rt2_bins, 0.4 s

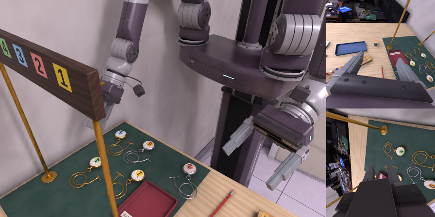R 560 -59 170, 60 18 -78, -61 -53 -59, 38. L 407 317 227, 85 -8 -53, -12 -99 -3, 94. Camera 723 440 551, -52 -65 -55, -78 63 0

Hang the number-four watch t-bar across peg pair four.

0 149 142 89 64 165 215 152 128 129 128 128 128 128 0
